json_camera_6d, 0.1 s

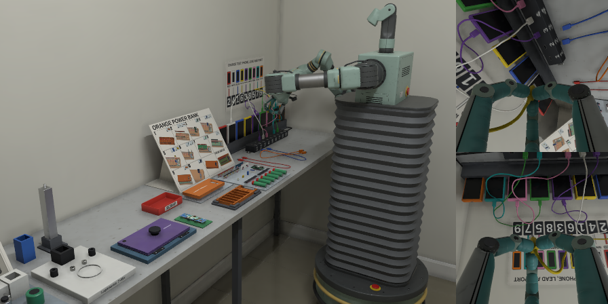R 344 -377 2458, -65 48 58, -74 -23 -64, 9, tips 0 -6 133, 13 8 133, -14 8 133. L 207 -212 2274, -54 63 56, 65 74 -20, 7, tips 0 9 132, 12 -6 133, -11 -6 132. Base. Camera 679, 0 -96 -29
{"right": {"position": [0.344, -0.377, 2.458], "rotation": [0.175, 0.846, -0.503, -0.737, -0.226, -0.637], "gripper": 0.009, "thumb": [0.000, -0.006, 0.133], "index": [0.013, 0.008, 0.133], "middle": [-0.014, 0.008, 0.133]}, "left": {"position": [0.207, -0.212, 2.274], "rotation": [0.538, -0.250, 0.805, 0.646, 0.736, -0.203], "gripper": 0.007, "thumb": [0.000, 0.009, 0.132], "index": [0.012, -0.006, 0.133], "middle": [-0.011, -0.006, 0.132]}, "base": [0.000, 0.000, 0.000]}

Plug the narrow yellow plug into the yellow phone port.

{"right": {"position": [0.340, -0.355, 2.458], "rotation": [0.120, 0.785, -0.608, -0.779, -0.304, -0.548], "gripper": 0.007, "thumb": [0.000, 0.010, 0.120], "index": [-0.013, -0.006, 0.107], "middle": [0.009, -0.005, 0.111]}, "left": {"position": [0.205, -0.212, 2.275], "rotation": [0.538, -0.247, 0.806, 0.652, 0.728, -0.212], "gripper": 0.005, "thumb": [0.000, -0.004, 0.121], "index": [-0.013, 0.006, 0.110], "middle": [0.013, 0.005, 0.110]}, "base": [0.000, 0.000, 0.000]}
